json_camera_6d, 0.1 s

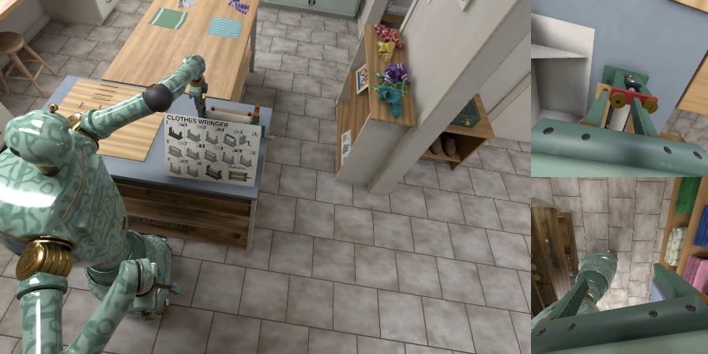R -323 346 873, -8 54 84, 12 84 -53, 110. L -311 -347 1395, -9 54 84, 11 -83 55, 40. Base. Camera 1219, 9 -54 -84
{"right": {"position": [-0.323, 0.346, 0.873], "rotation": [0.990, -0.055, 0.132, 0.117, 0.840, -0.531], "gripper": 0.110}, "left": {"position": [-0.311, -0.347, 1.395], "rotation": [-0.990, -0.141, -0.010, 0.112, -0.831, 0.545], "gripper": 0.040}, "base": [0.000, 0.000, 0.000]}

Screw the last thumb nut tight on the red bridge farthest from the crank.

{"right": {"position": [-0.324, 0.346, 0.873], "rotation": [0.990, -0.055, 0.132, 0.117, 0.840, -0.531], "gripper": 0.110}, "left": {"position": [-0.311, -0.347, 1.395], "rotation": [-0.936, 0.246, -0.253, -0.342, -0.806, 0.482], "gripper": 0.040}, "base": [0.000, 0.000, 0.000]}
